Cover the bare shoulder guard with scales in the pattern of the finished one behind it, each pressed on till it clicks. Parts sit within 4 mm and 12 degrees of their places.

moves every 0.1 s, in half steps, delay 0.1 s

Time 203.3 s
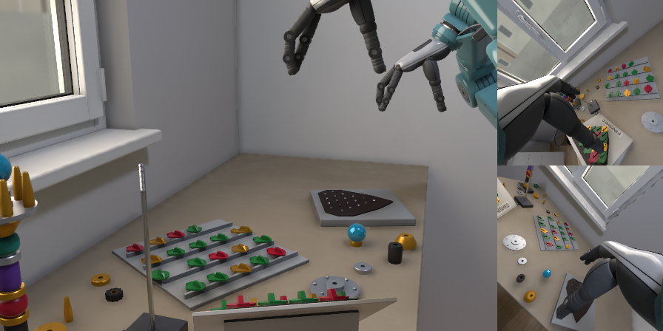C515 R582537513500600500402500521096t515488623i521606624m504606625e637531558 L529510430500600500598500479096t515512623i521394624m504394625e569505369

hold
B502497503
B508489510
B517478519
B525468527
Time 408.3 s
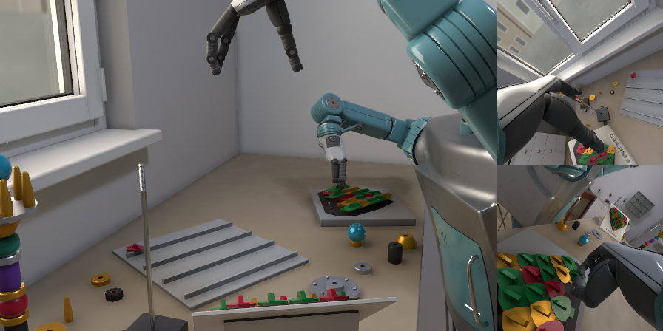C515 R556598562509599494490495401000t518536606i519552608m507544563e617573600 L501511440500600500600500506096t515512623i521394624m504394625e556505391

hold
R500500500
hold
hold
R498508501496498500500
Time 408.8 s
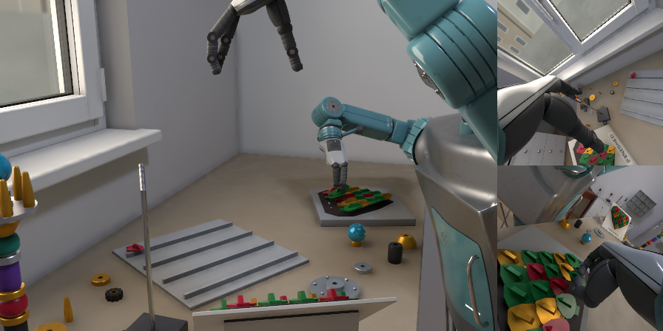C515 R557600562510599494490495401000t518536606i519552608m507544563e617573600 L501510440500600500600500506096t515512623i521394624m504394625e556505391

R496518501493498498500
R498520501
R500516500
R499512498
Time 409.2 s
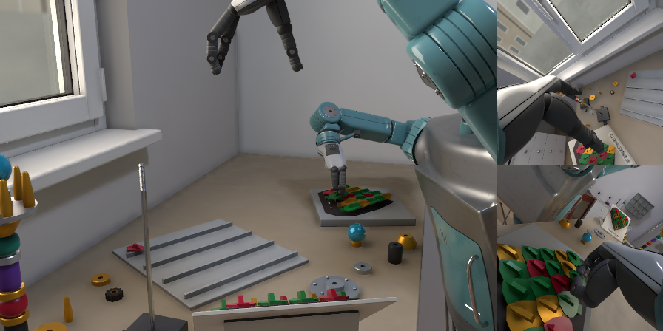C515 R556603562511599491491492401000t518536606i519552608m507544563e617573600 L501510440500600500600500506096t515512623i521394624m504394625e556505391

R498510501
R500508500
R502508499
hold
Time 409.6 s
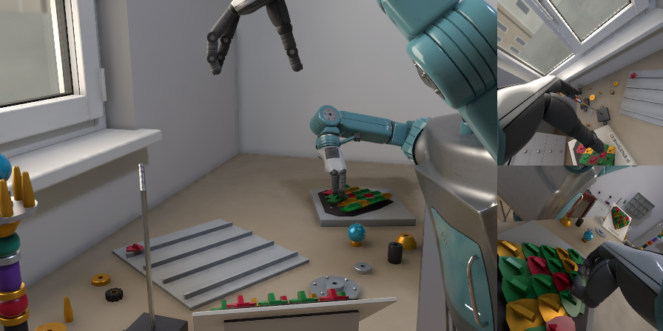C515 R556605562511599491491492401000t518536606i519552608m507544563e618573600 L501510440500600500600500506096t515512623i521394624m504394625e556505391

hold
hold
R500502500t500503499i500497499m500501500
Rt501500500i500499500m500500499
R501504502t500499500i500501500m500499500
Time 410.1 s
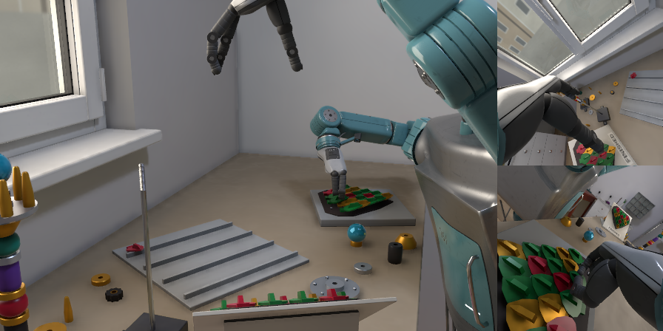C515 R556605562511599492491493401000t518536606i519552608m507544563e618573600 L501510440500600500600500506096t515512623i521394624m504394625e556505391

Rt500498500i500502500m500499500
R501500502t500497500i500503500
R498500501498500501500t500495500i500503499
R490498502497500503500t500491501i499508499m500500504
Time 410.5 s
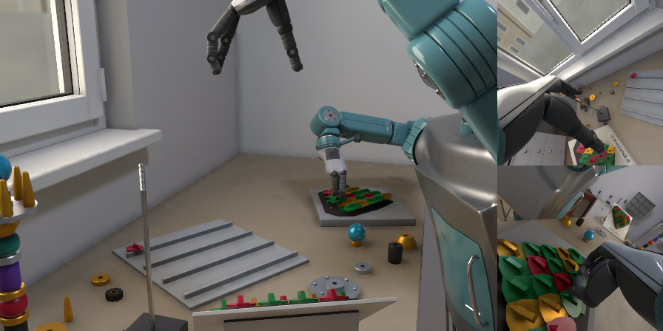C515 R556605562511599492491493401000t518536605i519555608m507543563e618573600 L501510440500600500600500506096t515512623i521394624m504394625e556505391

R479496502498500505500t500490502m500500506
R468498495498500505500t499490502m500499507
R463504487496500506500t498492502m500500506e472498506
R474506482496500506500t498495501m500500505
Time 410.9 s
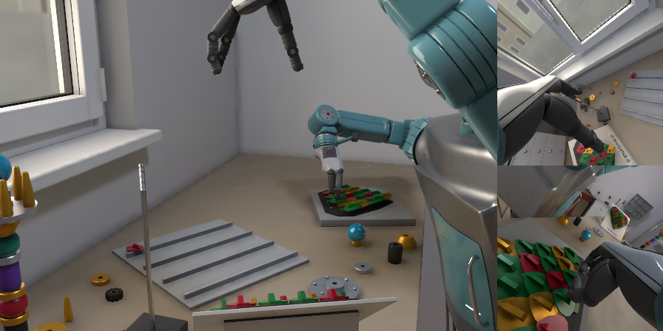C515 R553605561508599491491492401010t519528606i518562607m507543569e615572600 L501510440500600500600500506096t515512623i521394624m504394625e556505391

R488506485497500508500t500503500
R495512493t500507498
R499520498t501507499m500501501
R500524500t500504500
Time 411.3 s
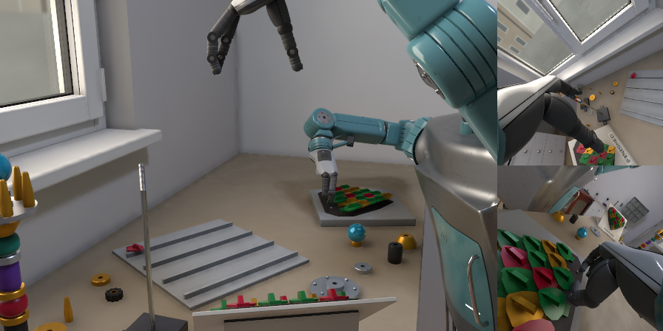C515 R549606559504599489492489401010t517528606i518563607m507543573e613572601 L501510440500600500600500506096t515512623i521394624m504394625e556505391

R501526502t500502500
R500530500t500502501
R501532497
hold
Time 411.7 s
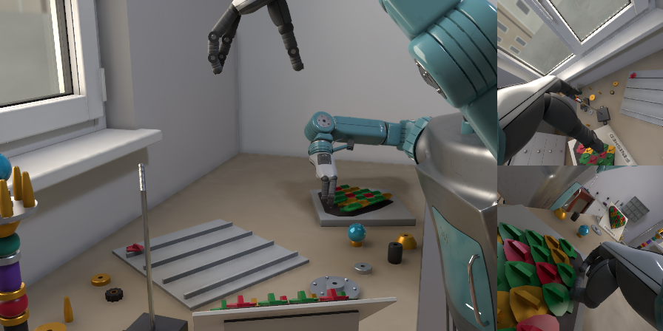C515 R549609559503599489492489401005t518533601i518563607m507544574e614572601 L502510440500600500600500506096t515512623i521394624m504394625e556505391

Rt500498506
Rt500497507
Rt500496508
Rt500495508
R500514494t500491510i500501500
R500488494t500490511
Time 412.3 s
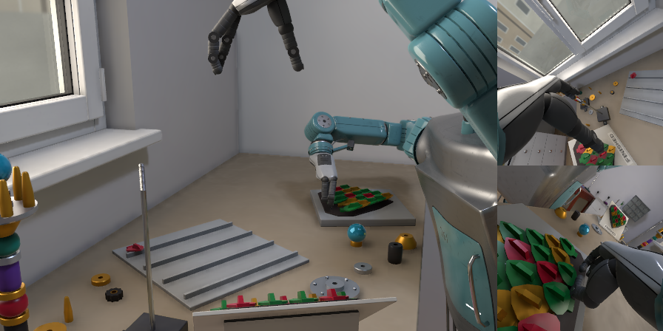C515 R549609560503599490492490401003t518535601i518563607m507544574e614572601 L502510440500600500600500506096t515512623i521394624m504394625e556505391

R493460492t500490510e486500503
R480436488497504499500t499491506
R457432478498510501500t500500498
R428452463500514500500t500504495
